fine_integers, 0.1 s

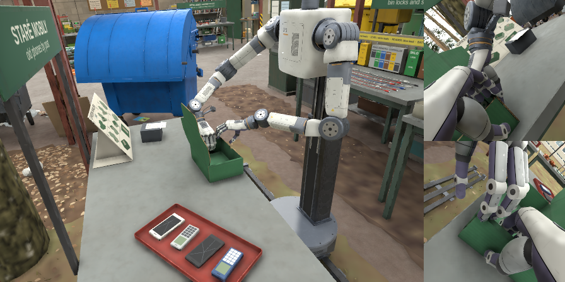R 505 -86 836, -2 13 -99, -18 97 13, 7, tips 15 36 123, 21 59 125, 4 58 124, -13 57 121, -28 58 109. L 428 -76 877, 44 -25 -86, -74 44 -50, 53, tips 15 -13 124, 21 -80 126, 4 -82 125, -12 -81 122, -27 -82 109. Base. Camera 865 1116 1499, -26 -85 -45, -94 32 -6
50467,-8557,83565,2916,-31121,-2086,718,1520,3645,12350,2089,5917,12471,383,5808,12395,-1261,5678,12128,-2751,5798,10904,42784,-7650,87677,-13901,24314,-6490,5283,1515,-1325,12427,2110,-7991,12553,390,-8225,12456,-1232,-8083,12179,-2734,-8243,10894,0,0,0

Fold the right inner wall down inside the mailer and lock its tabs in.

50632,-8601,83406,2917,-31091,-2108,0,1520,4245,12150,2089,5617,12371,383,5708,12395,-1261,5578,12128,-2752,5765,10903,42952,-7520,86398,-14111,24564,-6105,5024,1521,-1321,12428,2106,-7961,12545,394,-7652,12736,-1230,-8099,12181,-2728,-8257,10876,-1,-2,3
